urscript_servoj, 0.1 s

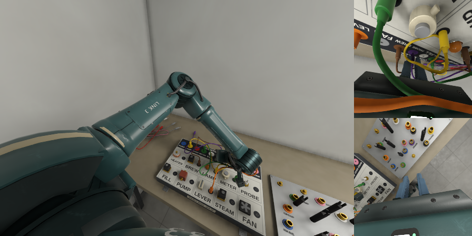R joints 115 61 -112 139 -97 84 -79, 349 -229 187, 24 -10 -97, -40 -92 -1, 22. L joints 100 10 -129 98 -119 80 -50, 516 130 69, 51 44 -74, -58 81 9, 11. Torso joints 440. Base. Head 40 34. Camera 97 57 537, 63 53 -56, 64 -76 0
servoj([2.0055, 1.0600, -1.9464, 2.4251, -1.6882, 1.4609, -1.3816]) # right
rq_move(205) # right
servoj([1.7432, 0.1821, -2.2564, 1.7019, -2.0699, 1.4004, -0.8774]) # left
rq_move(230) # left
set_torso([0.440])
set_base([0.000, 0.000, 0.0000])
set_head([0.7004, 0.5996])

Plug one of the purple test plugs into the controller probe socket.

servoj([2.0064, 1.0582, -1.9452, 2.4224, -1.6852, 1.4616, -1.3832]) # right
servoj([1.7153, 0.1864, -2.2423, 1.6911, -2.0869, 1.4164, -0.8880]) # left
rq_move(255) # left
